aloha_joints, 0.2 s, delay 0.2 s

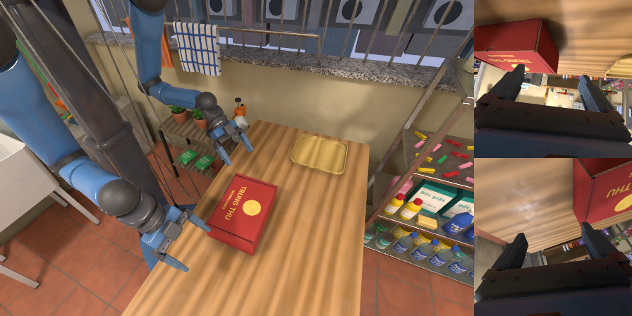R joints 11 -22 131 13 -76 -4, 417 -233 1034, 58 11 -81, 6 98 17, 94. L joints -11 -32 131 12 -52 -16, 387 120 1028, 68 -30 -67, 40 92 0, 94. Torso joints 830. Base. Camera 631 -379 1574, -32 63 -71, 91 41 -5
[-0.188, -0.563, 2.279, 0.213, -0.902, -0.285, 1.00, 0.195, -0.382, 2.291, 0.226, -1.319, -0.069, 1.00, 0.830, 0.000, 0.000, 0.000]

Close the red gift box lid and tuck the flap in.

done
